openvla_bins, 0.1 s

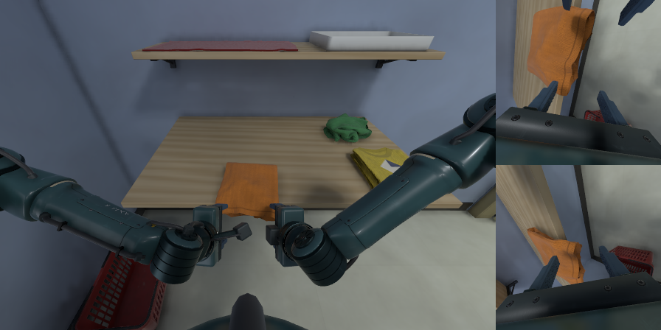R 69 149 490, -17 7 98, 0 100 -7, 75. L -64 149 489, 19 8 98, -1 100 -8, 75. Base. Head 0 38. Camera 1212, 0 -79 -62

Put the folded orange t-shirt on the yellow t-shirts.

128 128 130 131 128 128 194 128 127 131 129 128 127 191 128 128 128 128 128
